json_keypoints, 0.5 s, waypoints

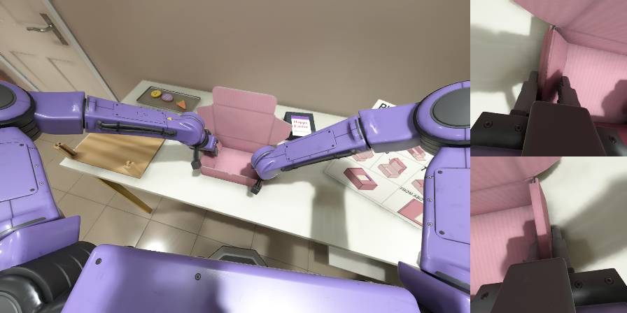R 481 -64 23, 48 -7 -88, -14 -99 0, 13. L 506 155 48, 30 -13 -95, -14 -99 9, 33. Base. Head 7 56. Camera 118 8 617, 55 7 -83, 12 -99 0
{"right": {"points": [423.2, -55.7, 128.4, 483.0, -48.2, 23.3, 478.3, -80.8, 23.5]}, "left": {"points": [470.0, 170.5, 161.6, 502.2, 128.5, 50.7, 509.4, 180.8, 45.7]}, "base": [0.0, 0.0, 0.000], "head": [0.125, 0.984]}

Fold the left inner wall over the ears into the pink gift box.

{"right": {"points": [423.0, -54.3, 123.5, 484.0, -49.9, 19.4, 480.4, -76.2, 19.5]}, "left": {"points": [455.6, 167.2, 141.5, 511.3, 143.0, 36.0, 516.8, 183.9, 37.6]}}
